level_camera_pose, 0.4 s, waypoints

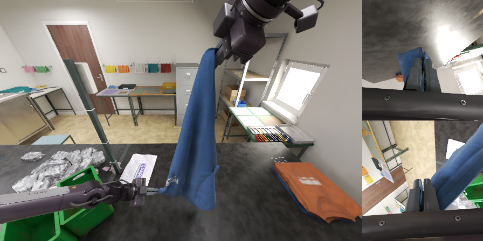R 78 42 336, -30 70 64, -2 67 -74, 3. L -129 633 325, 69 64 33, -12 -35 93, 4. Base. Head 0 32. Camera 831, 0 53 85, 100 0 0
R520510334470570564498567426003 L468658331569564533488465593004 B500500500 E500500

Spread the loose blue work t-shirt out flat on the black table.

R520511334470570564498567426000 L468658331569564533488465593000 E500501
